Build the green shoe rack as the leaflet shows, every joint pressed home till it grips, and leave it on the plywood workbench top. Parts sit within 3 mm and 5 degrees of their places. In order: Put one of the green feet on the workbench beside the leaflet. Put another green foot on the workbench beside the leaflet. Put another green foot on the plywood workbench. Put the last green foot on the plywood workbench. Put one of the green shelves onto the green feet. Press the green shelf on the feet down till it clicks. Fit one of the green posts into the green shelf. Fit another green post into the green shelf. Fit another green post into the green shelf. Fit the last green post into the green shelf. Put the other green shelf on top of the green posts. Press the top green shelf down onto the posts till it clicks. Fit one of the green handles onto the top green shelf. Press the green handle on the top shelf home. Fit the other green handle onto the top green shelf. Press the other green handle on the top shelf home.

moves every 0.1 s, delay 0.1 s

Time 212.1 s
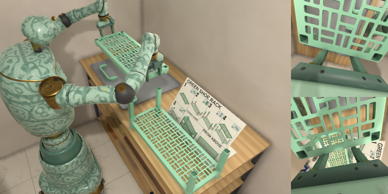C543 R509683486510599503583490555070e476654422 L434685600507600506417509446069e363656607

B500492500
B500491500
B500490500
B500490500
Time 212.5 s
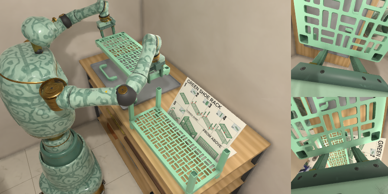C543 R511683483510599503583490554070e477654419 L435685597507600506417509446069e364656604

B500490500
B500490500
B500490500
B500490500
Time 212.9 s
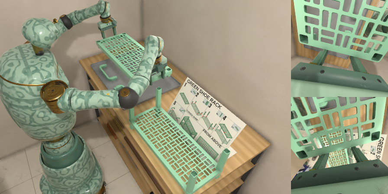C543 R513683479510599504583490554070e480654415 L438685593507600506417509446069e367656600

B501491501
B501493501
B500494500
B500495500
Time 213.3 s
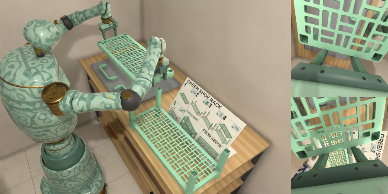C543 R516683476510599504583490555070e482654412 L440685590507600506417509446069e369656597

B500497500
hold
B500499500
B500498500
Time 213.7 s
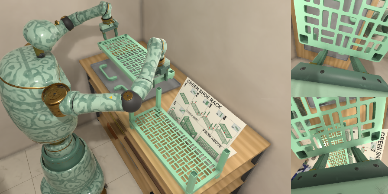C543 R516683475510599504583490555070e483654411 L441685589507600506417509446069e369656596

B500497500
B500495500
B500493500
B500492500
